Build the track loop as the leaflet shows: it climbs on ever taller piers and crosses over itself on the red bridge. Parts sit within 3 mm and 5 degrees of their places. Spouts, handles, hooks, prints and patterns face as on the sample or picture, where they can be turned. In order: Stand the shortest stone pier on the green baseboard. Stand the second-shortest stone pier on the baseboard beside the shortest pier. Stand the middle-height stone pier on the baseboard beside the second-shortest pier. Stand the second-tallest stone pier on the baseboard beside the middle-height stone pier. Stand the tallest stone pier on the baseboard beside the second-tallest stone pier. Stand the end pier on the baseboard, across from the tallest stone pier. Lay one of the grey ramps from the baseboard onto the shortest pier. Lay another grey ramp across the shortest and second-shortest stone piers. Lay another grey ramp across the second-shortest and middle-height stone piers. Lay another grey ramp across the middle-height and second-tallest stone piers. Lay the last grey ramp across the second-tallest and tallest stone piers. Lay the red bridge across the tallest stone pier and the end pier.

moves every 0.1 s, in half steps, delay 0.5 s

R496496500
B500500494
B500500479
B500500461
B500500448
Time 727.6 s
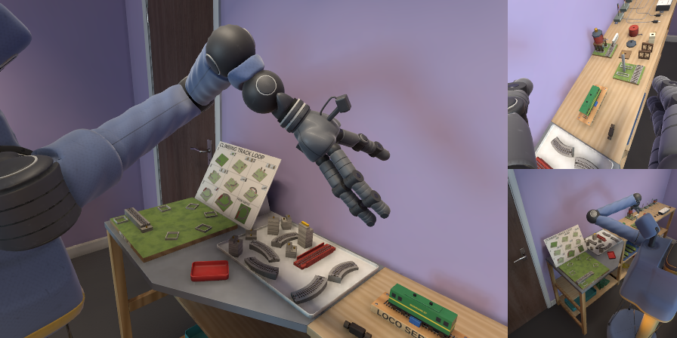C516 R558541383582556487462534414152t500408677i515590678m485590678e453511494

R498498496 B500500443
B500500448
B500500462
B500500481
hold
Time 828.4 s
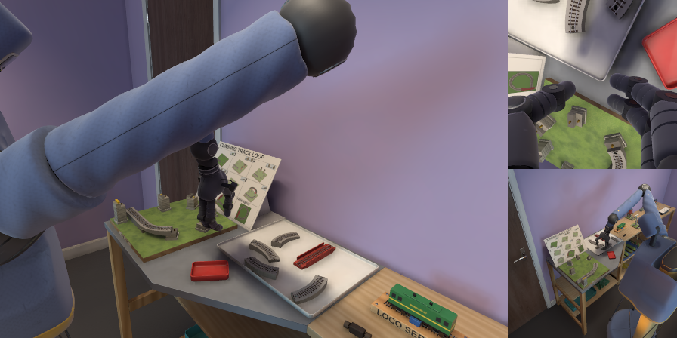C516 R479608473514595526449530419044t500466676i515532678m485532678e521482369

R549538444484508509500e511528475
R524540453488506505500
R504540466492506502500
R493530482
R492520492
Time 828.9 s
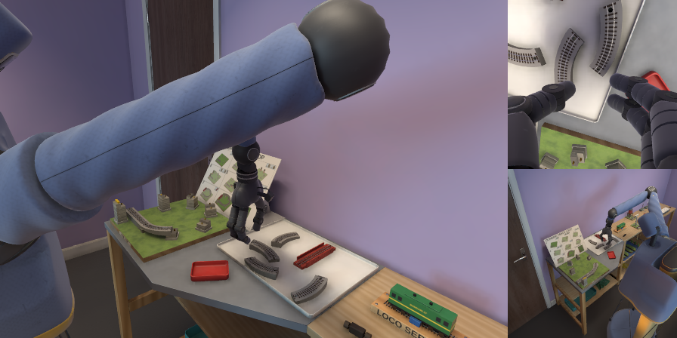C516 R502612458504599510437511423044t500466676i515532678m485532678e525490352

R494508498
hold
R498498500
hold
R498500500498500500500
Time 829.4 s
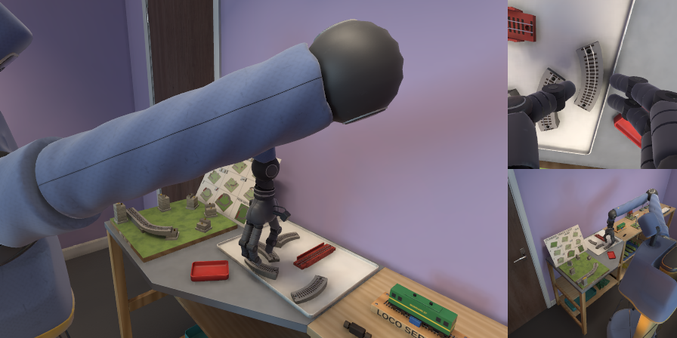C516 R509623447499600501433500426044t500466676i515532678m485532678e528496348

R498510500
R498520498498502500500
R498524498
R498522498
R494514498500500498500
R492504494
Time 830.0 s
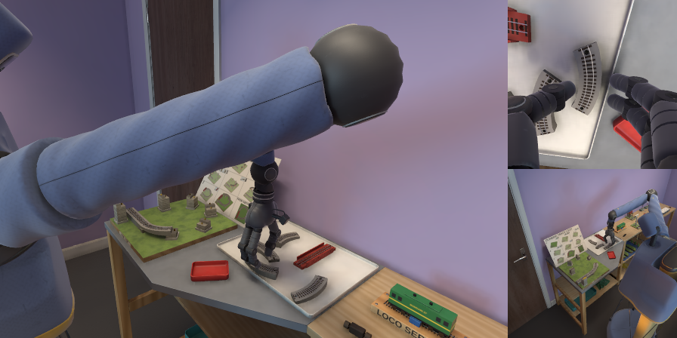C516 R509625447500600500433500426044t500466676i515532678m485532678e528497349

R485498489e500500490
R481498485e499500486
R481498483e499502486
R483496485
hold
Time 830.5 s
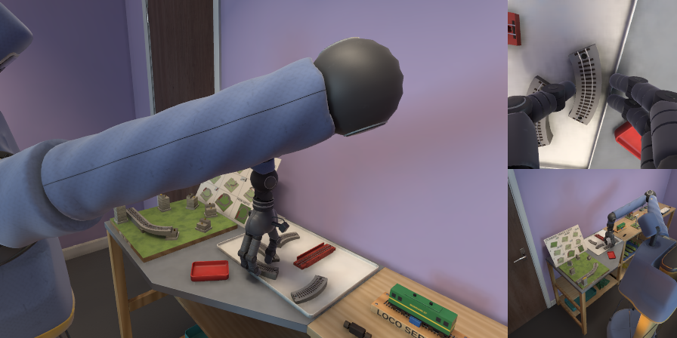C516 R509631446500600499432499427044t500466676i515532678m485532678e529500351

Rt500502500
hold
hold
R496492498i500498500m500498500
R496484498t500506499i500495499m500495499
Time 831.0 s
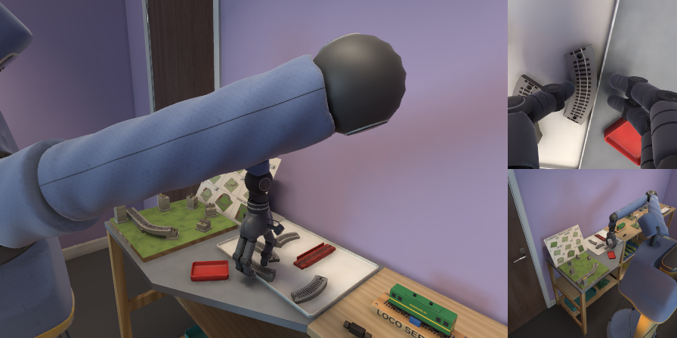C516 R505630442500600500432500427045t500464677i515532678m485532678e529499348

R496468502500504500500t500510497i500492498m500492498
R498456506500508500500t500501500i500501500m500501500
R497454516500512500500t500497501m500503501
R497462526500516500500
R497490526500514500500e501496518
R499518518500512500500e507510516
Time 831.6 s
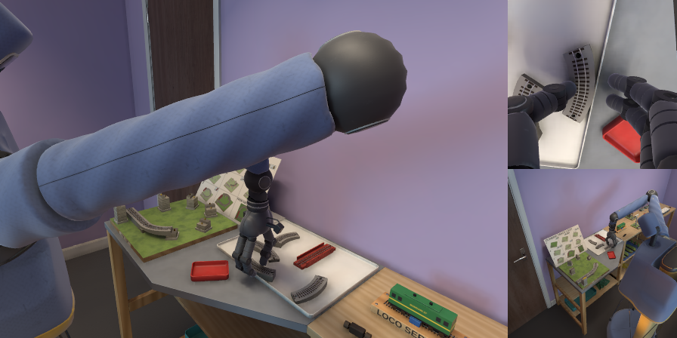C516 R505628442500600499432500427038t500469676i515529678m485529678e529499347

R498526506e508518508
R498516500e506514500
hold
hold
hold
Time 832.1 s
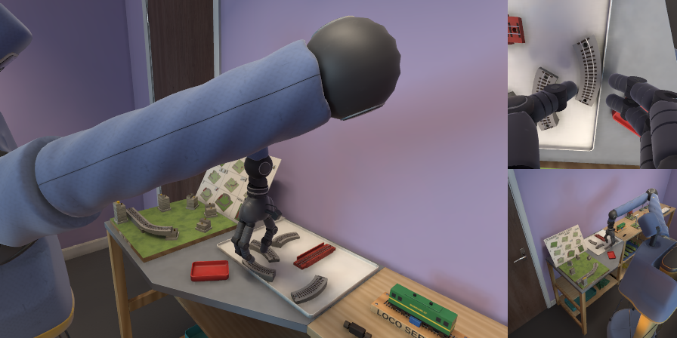C516 R505622447500600500424500435040t500468676i515530678m485530678e527495349

hold
R496510502
R496520502
R496530500
R498530500
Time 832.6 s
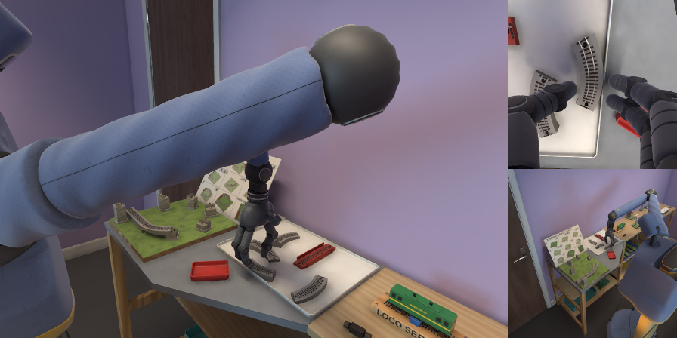C516 R505625447500600500423500437040t500468676i515530678m485530678e528496351

R498524500
R498514500
hold
hold
hold
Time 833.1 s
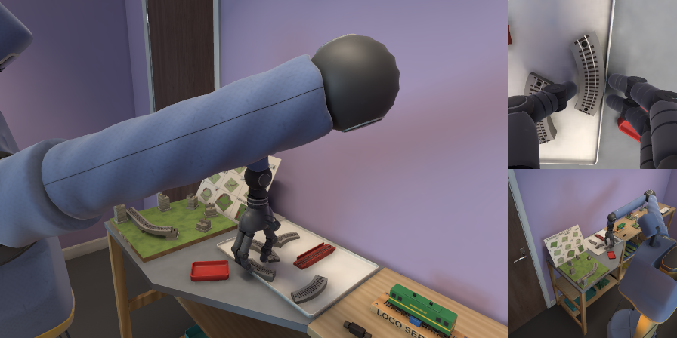C516 R505630447500600500423500436040t500468676i515530678m485530678e529499352

Rt500504500i500496500m500495500
R498498498t500505500i500495500
Ri500499500m500499500
R498496500t500505499i500496499m500495499
R498486500t500517494i500487496m500486495
R496474500t500528488i500477492m500476491e495486488
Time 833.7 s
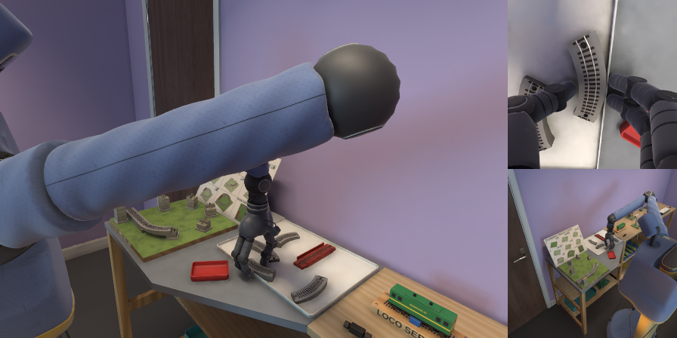C516 R505633447500600500423500436040t500468676i515531678m485531678e530501353

R490454504504492498500t500530486i500476491m500475490e489474484
R480442509508484494500t500527488i500479492m500478492
R469438519514476489500t500524490i500477491m500476491
R457444528515472485500i500476490m500475490
R452454534515470483500t500521491i500474489m500473489
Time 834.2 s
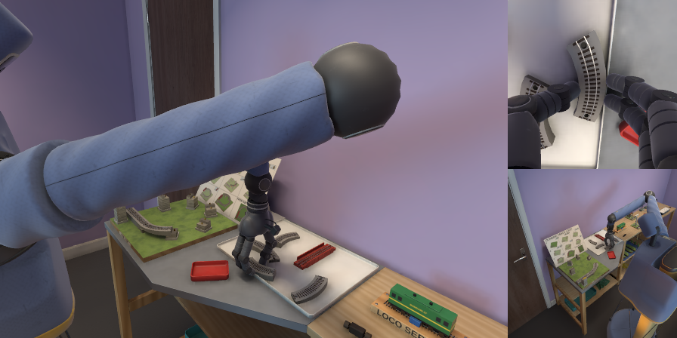C516 R505632447500600500423500436032t500473676i515527678m485527678e530501353

R448464538515468483500e492478508
R448474536515468483500e491480514
R448476536513468483500e493482522
R446480537511468483500e492484536
R444484539507466484500e492482546
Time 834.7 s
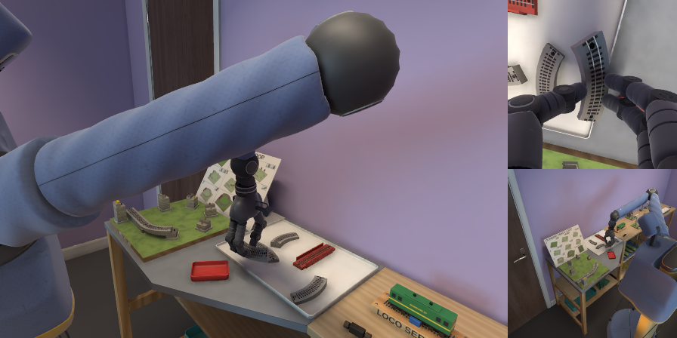C516 R498618452508599511436513424020t500482673i515524678m485525678e527493349

R444488541503466484500e491482556
R442488543499464486500e487480565
R442490545494464490500e483480569
R444492543490464492500
R444494543486466497500
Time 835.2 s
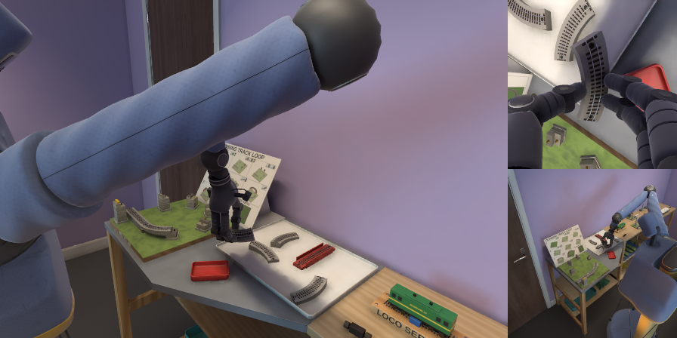C516 R485612462517595526464530412020t500481673i515524678m485524678e523486357

R446494543482466501500t500520491
R448498542480468503500e481492569
R448500542480468505500e479494571
R446504543478468509500e479500571
R444506545478470511500
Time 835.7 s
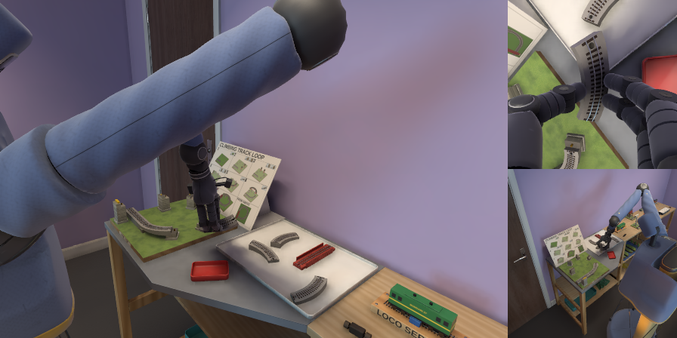C516 R470610473518594527498528404020t500481673i515524678m485524678e518479376

R446510545480472509500
R448516542482472509500
R456524536486476509500
R465528528492482508500
R479528513496490504500e497520530
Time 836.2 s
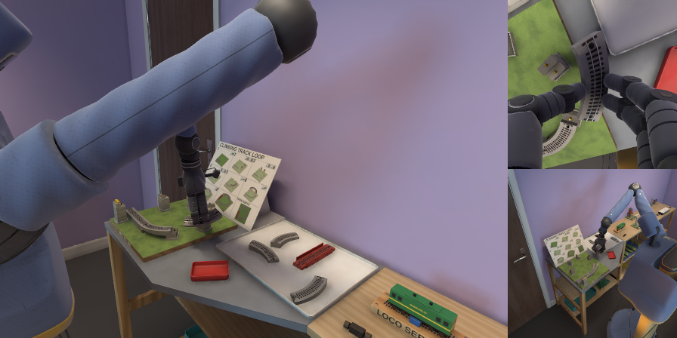C516 R457611484508599513526510404020t500481673i515524678m485524678e511476397

R490522504
R496510500500498500500t500520492m500473488
hold
hold
R496498502494500496500
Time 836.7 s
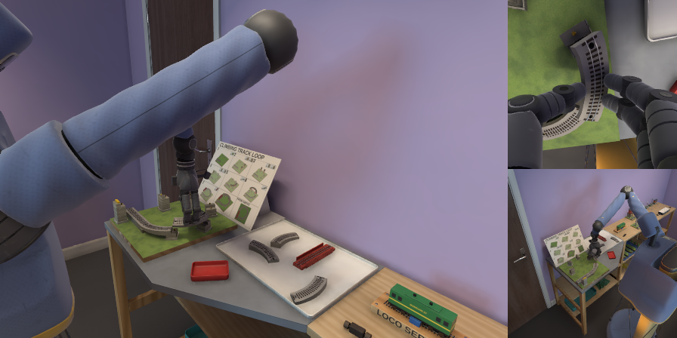C516 R445617493500600501545501411020t500481673i515524678m485524678e505481415

R494498506488500491500
R492498508483502489500
R492498508483502489500
R494498506481500487500
R496498506481500487500
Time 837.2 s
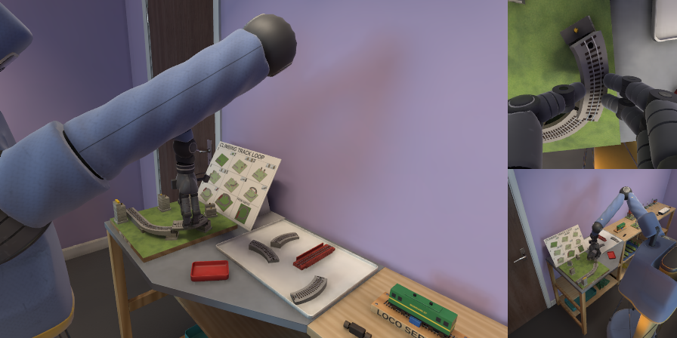C516 R445619493500600500546500411021t500480674i515523678m485524678e505482418

R494498506481502487500
R494500506483502489500
R492500506483500489500
R492500506481500489500e437496559
R494498506481500487500e429490557
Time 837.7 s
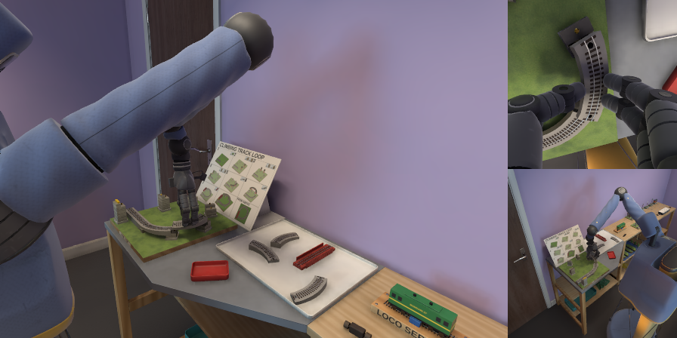C516 R444619494510598485545482412021t500480674i515523678m485523678e494479431

R494498506485500489500e430488551
R496498504492500492500
hold
hold
hold
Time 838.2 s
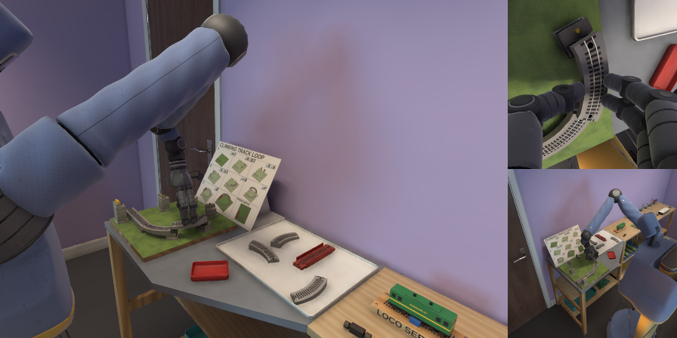C516 R444619495519593469541464416021t500480674i515523678m485523678e479477446

hold
hold
R496498498
R494502496502502500500t500520492i500474488
R496506496
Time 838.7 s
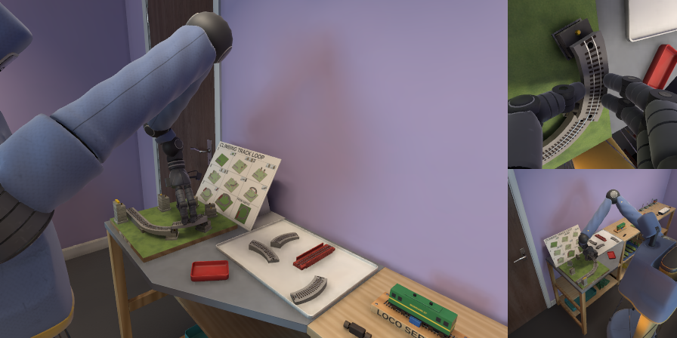C516 R444619496523591464539458418021t500480674i515523678m485523678e470475452

R498508498
R498508500
R498508500
R498508500
R498508500
R498506500
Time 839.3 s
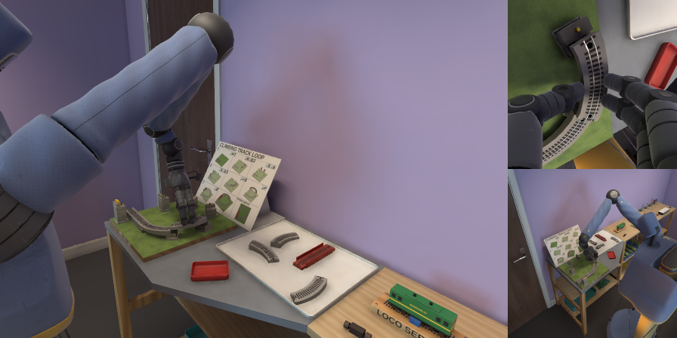C516 R443620495523591465539459418021t500479674i515523678m485523678e471476452

hold
hold
Rt500510497i500487495m500486495
R498502500t500500501i500500499m500501500
Rt500498500i500502500m500502500
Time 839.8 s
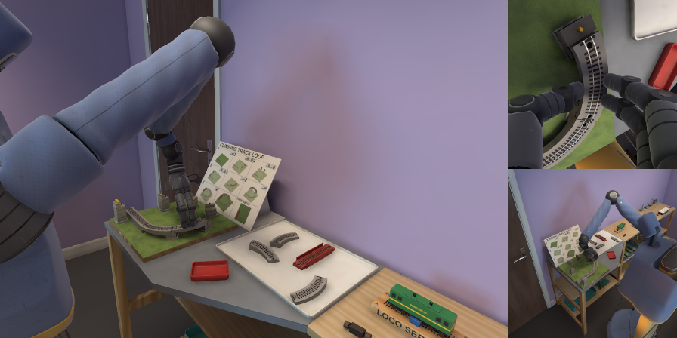C516 R443623495523591465539459418021t500479674i515523678m485523678e471478453

R498500498t500497500i500502500m500503500
R498488498t500496500i500503500m500503500
R498474498t500491501i500508500m500508500
R506452494504498500500t500490501i500508500
R515438485510496500500t500492501
R539432468518494499500t500495501e542442408
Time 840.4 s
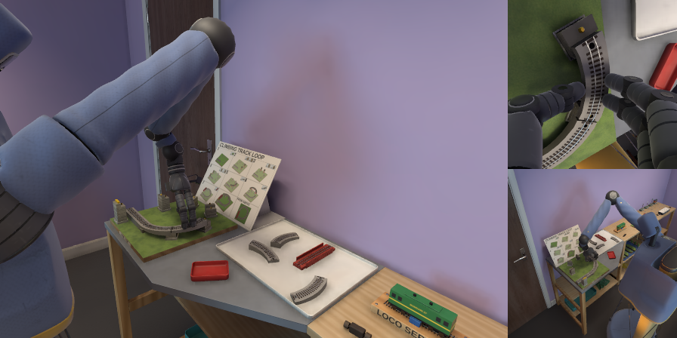C516 R443623496523591465539459418024t500478675i515525678m485525678e472478453

R558434451524494501500m500501500e560442379
R573444443528492501500e574450358
R579456438530490499500e565452349
R577468438530488497500t500499500e559464351
R571472441530490497500e561482349
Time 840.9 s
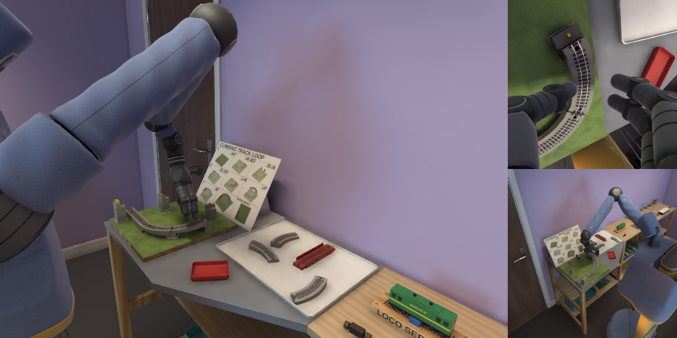C516 R445615494523592469540461417043t500468676i515533678m485533678e473472446

R570480445528490497500e565502351
R572486445526490497500e565516351
R570488447522490497500e563528353
R572490445520490499500e557538349
R572494445518490499500e551546345
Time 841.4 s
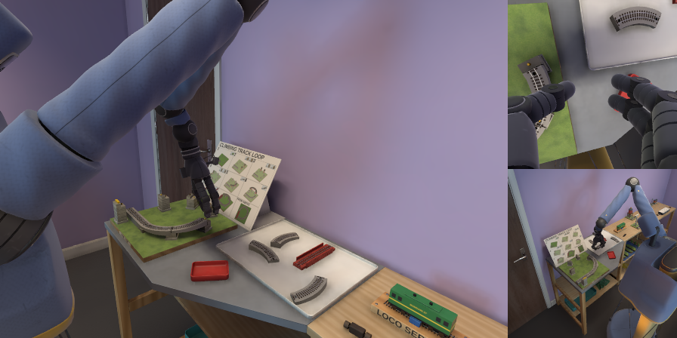C516 R466601479526597497548485414046t500465676i515534678m485533678e490458410

R575496442514492499500e547554344
R579498440510492500500e541566346
R585500440504490502500e529568354
R587504438500490504500e518564367
R587508438494492506500e523580389
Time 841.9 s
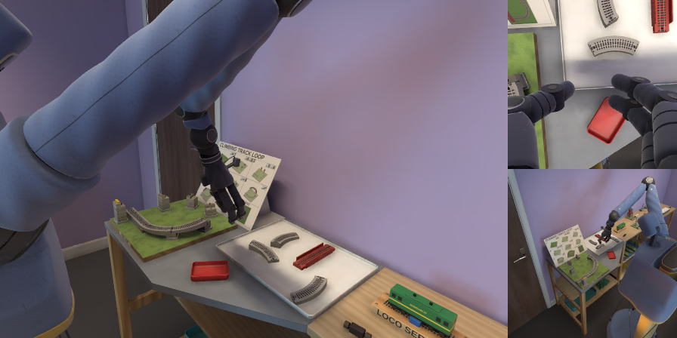C516 R486599465526594521556503417046t500465676i515534678m485533678e506461371

R585512440488492507500e536606410
R587520440484494509500e537612432
R587524440482494509500e522578455
R583530442480494509500
R579536444480494507500
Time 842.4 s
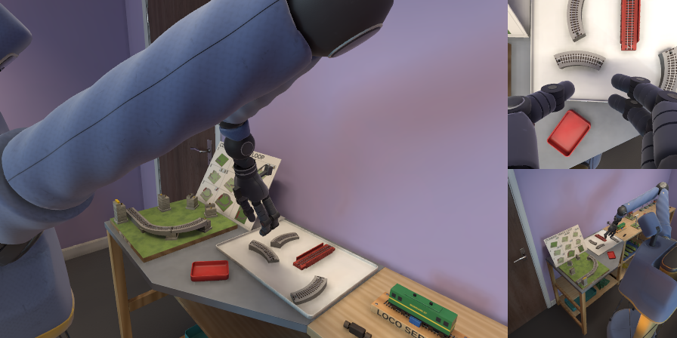C516 R509600450520594528563510423046t500465676i515534678m485533678e516477332

R570544453482494507500
R560556459486494507500e510520510
R545558470490496504500e511518514
R527556481492498502500e515526513
R510544492e513522513
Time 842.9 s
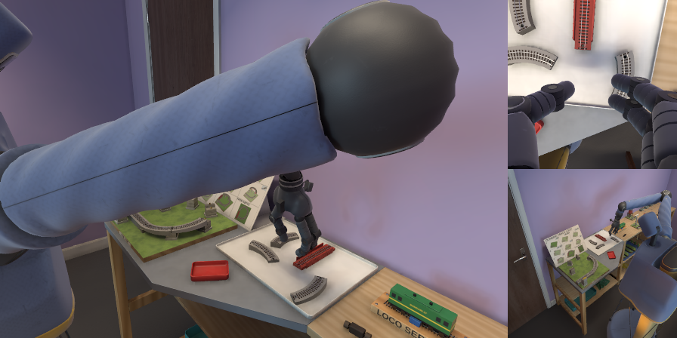C516 R532607433510598515567505426046t500465676i515534678m485534678e522498316

R500530498e508516508
R498512500500500498500
R496502500
hold
hold
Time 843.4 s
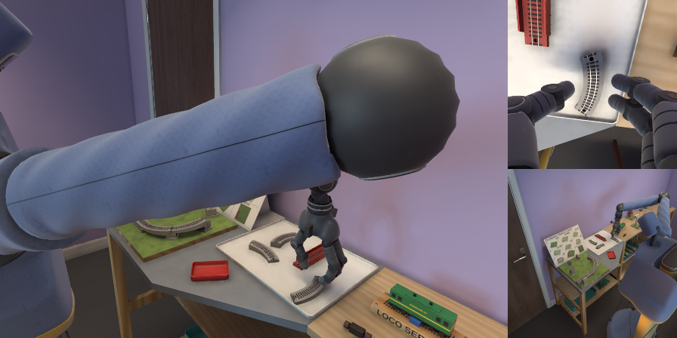C516 R545622425504600506570501429046t500465676i515534678m485534678e525503318

R498500502
R498508500500498500500e504514502
R498516500498498498500e510528500
R498524500e514544499
R498528500e512538499
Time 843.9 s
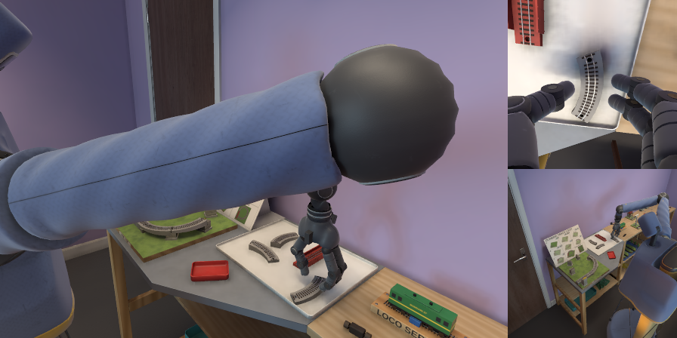C516 R545625424505600505570501429046t500465676i515534678m485534678e526505319

R498524500e506522500
R496512500
hold
hold
hold
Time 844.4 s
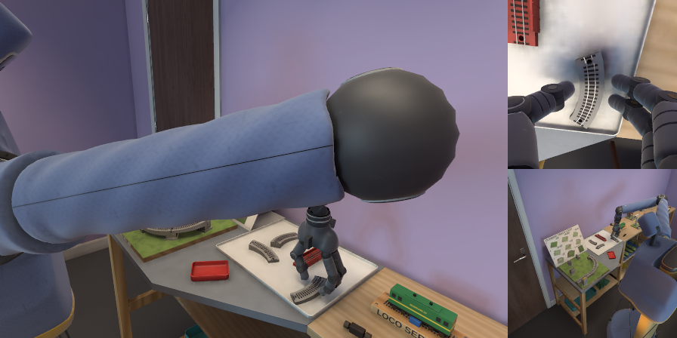C516 R545630425505600504571499429046t500465676i515534678m485534678e528510319

R498498500
Rt500503500i500497500m500496500
Rt500504500i500496500m500495500
Rt500504500i500496500m500495500
R496498500t500504500i500496500m500495500
Rt500504500i500496500m500495500
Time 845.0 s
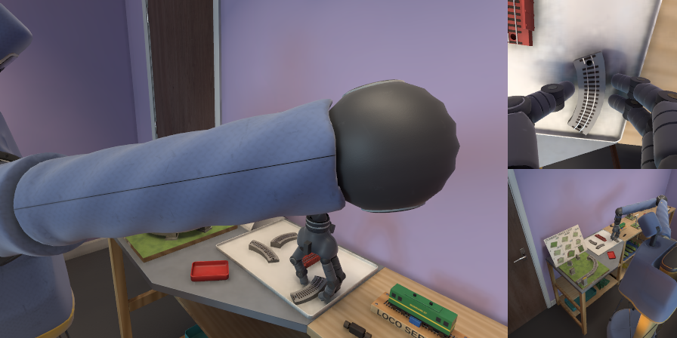C516 R545633425505600504571499429046t500465676i515534678m485534678e528512320

Rt500504500i500496500m500495500
R496494500t500499500i500496500m500499500
R496486500i500496500
R498474500t500501500i500501500m500499500
R494452502502496498500t500514496i500494498m500490497
R488434509504494496500t500526491i500484495m500481494
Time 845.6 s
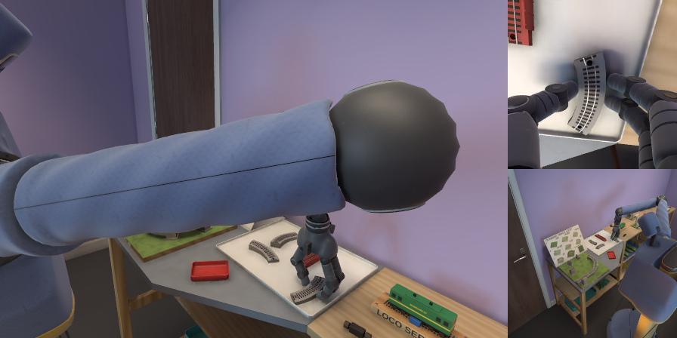C516 R545633424505600504571499429035t500471676i515528678m485527678e528512320

R477418523506492494500t500532486i500476491m500475490e487470487
R466412538510488490500t500528487i500474490m500481492e486464495
R452418554509486488500t500528487i500471489m500478491e490464504
R443430563511486485500e493470514
R437440571511484485500e497472524
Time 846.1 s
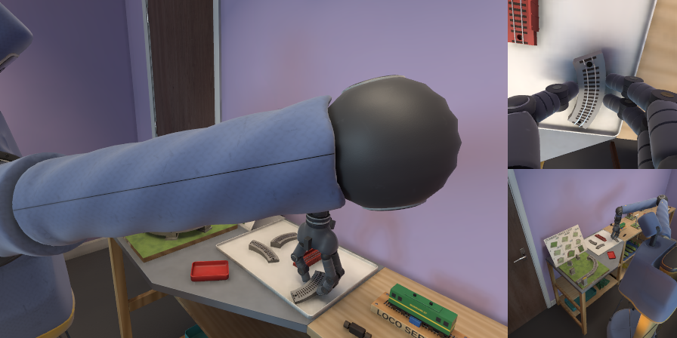C516 R545628425506600505571499430031t500472676i515526678m485525678e527511318

R433448573511484483500e499470530
R432458577511484483500e500466544
R430466579511482485500e500470552
R430470581509482486500e501470562
R428474581505482488500e501468574
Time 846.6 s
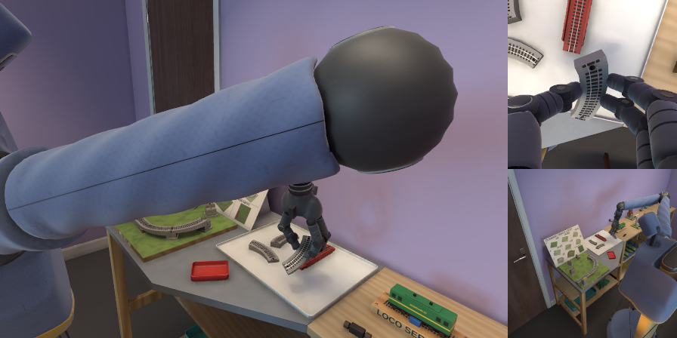C516 R536608435514598514578498438025t500476675i515527678m485521677e524501319

R428482581504482490500e498468586
R428484585500480492500e496468594
R428488583496482496500e493472598
R428490583494482500500e489474603
R428496585490482502500e487478607
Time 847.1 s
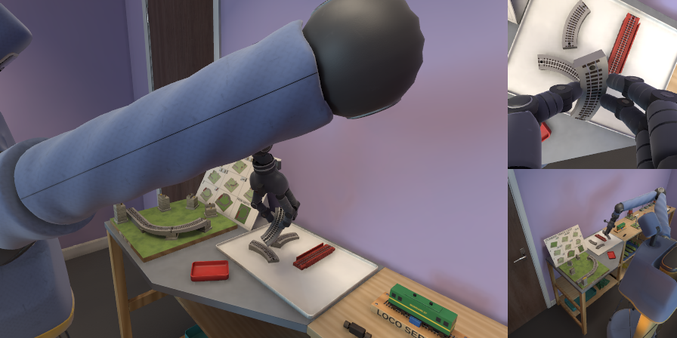C516 R518597456525593527586491450025t500476675i515527678m485521677e523491333

R430498585488480505500e483484609
R430506585486482509500e481494609
R432506585486482511500e481500607
R430512585485482513500e479506609
R432518583485482513500e477514609
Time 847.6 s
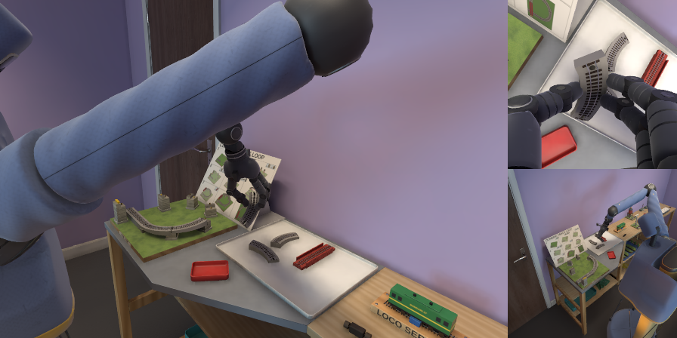C516 R500594478526592529592485465025t500476675i515527678m485521677e520480361

R434526581485484513500e477524607
R436534579487486513500e477530603
R441544569491486512500e480536591
R451552558492488510500e486542581
R466552540494492506500t500527488i500470488m500479492
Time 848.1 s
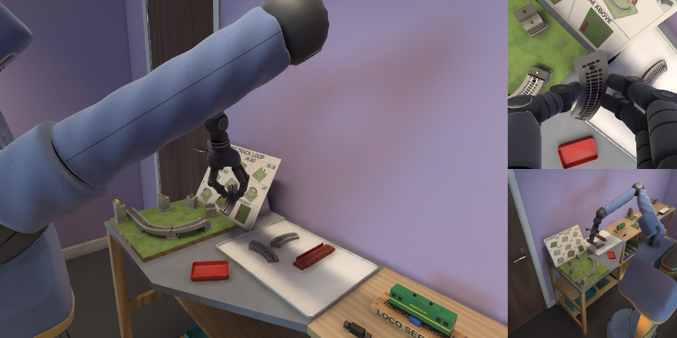C516 R481596500515597520598489483025t500476675i515527678m485521677e513477392

R479550523496494504500
R488538509
R496524502
R498510500502498500500
hold
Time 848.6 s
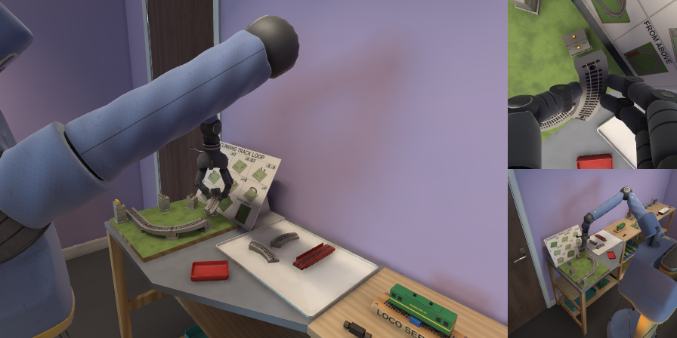C516 R465607519502600509600498497025t500476675i515527678m485521677e506484419

Rt500524490m500475489
hold
R496498500
R494498500498502492500
R492498500497502484500
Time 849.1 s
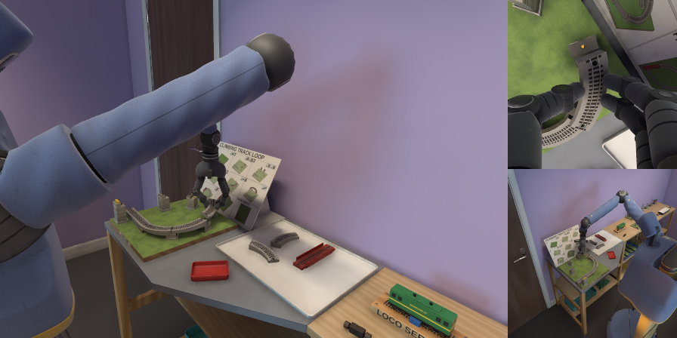C516 R463616522500600507600500500020t500479674i515523677m485522678e506490425

R486498503495500474500
R484498501492502464500
R482498503492502460500
R484498503492502460500
R488498501495500468500t500523491m500474489e411470568
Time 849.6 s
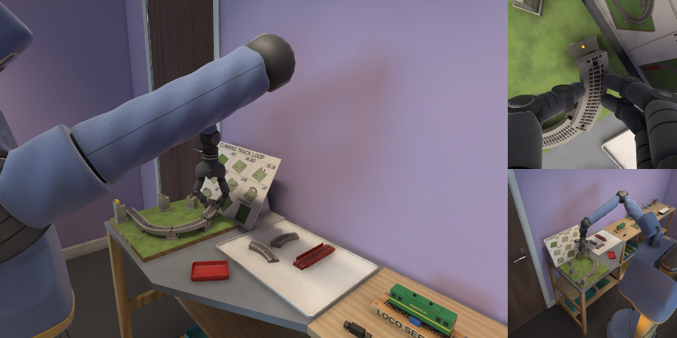C516 R463616522502600507600498500020t500480674i515523677m485522678e505489426

R490498500497500478500e426472547
R496496500497500488500
hold
hold
hold
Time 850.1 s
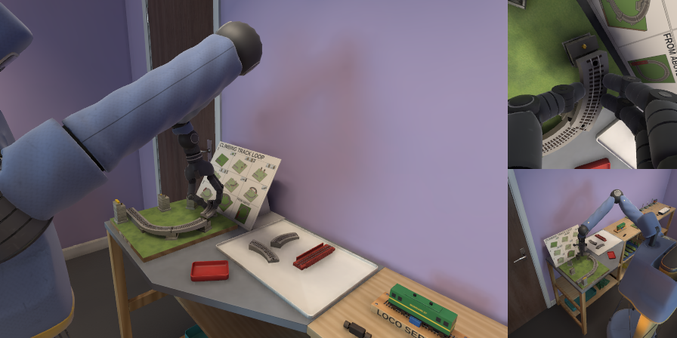C516 R460616522531595501595469499020t500480674i515523677m485522678e486481443

hold
hold
R496500500
R496502500500500502500
R496506500
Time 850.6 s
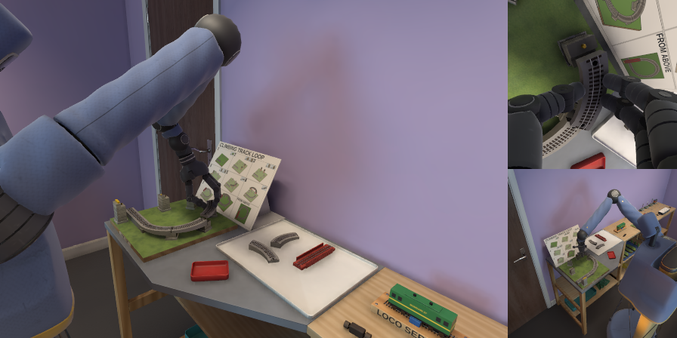C516 R460616522540592500592460500021t500479675i515523677m485522678e475477449

R498506500498500502500
R496508500
R496508500500500500500
R496508500
R498508500
R498506500
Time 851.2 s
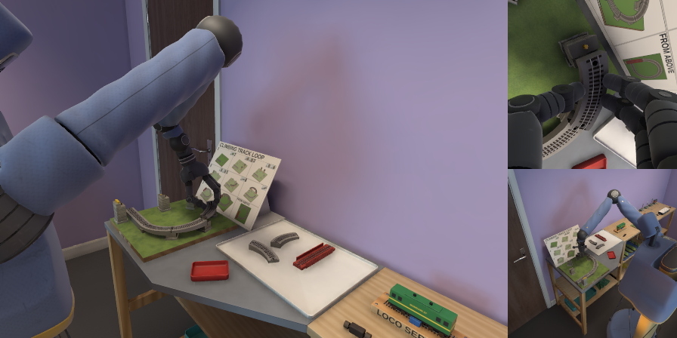C516 R459617522539592500592461500021t500479675i515523677m485522678e476478449

hold
R498498500t500522491m500473487
hold
hold
hold
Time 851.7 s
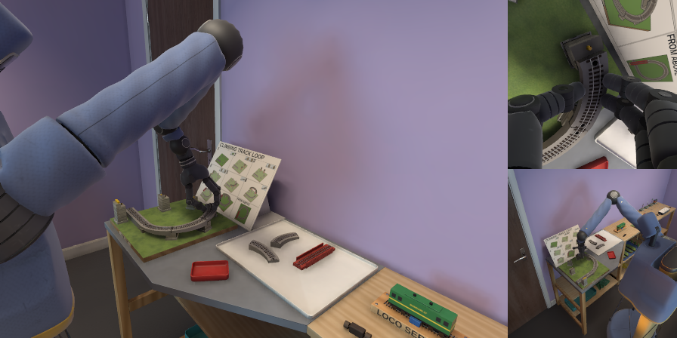C516 R459619523539592499592461500021t500479675i515523677m485522678e477480450

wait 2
R498500498t500516494i500481492m500481492
Rt500505499i500494498m500494498
Rt500499500i500501500m500501500
R498498500t500498500i500502500m500502500
R498488500t500496500i500503500m500503500
R500476498t500495500i500505500m500505500
R514462491506504502500t500489501i500508500m500510499
R531456483516508503500
R553460472524510505500i500505501
R566468463530510507500t500497501m500502500
